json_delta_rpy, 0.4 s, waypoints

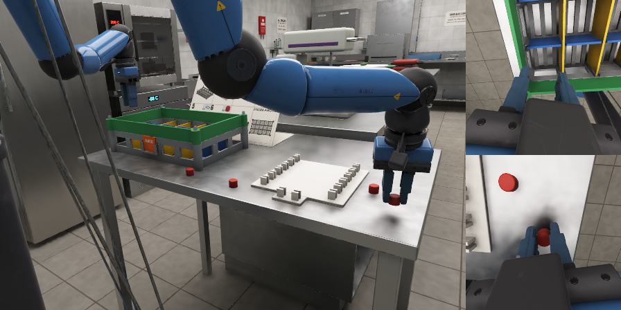R 443 -477 32, 20 5 -98, 25 -97 0, 21. L 499 399 169, 0 -1 -100, -27 -96 1, 40. Base. Camera -229 -553 327, 78 55 -31, 57 -82 -5

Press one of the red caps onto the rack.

{"right": {"position": {"x": -1.5, "y": 130.6, "z": 59.0}, "rotation": {"roll": 0.1, "pitch": -0.1, "yaw": 3.2}, "grip": 0.00}, "left": {"position": {"x": -0.2, "y": 0.5, "z": 0.1}}, "base": {"forward": 0.1, "left": 0.0, "turn_left": 0.0}}
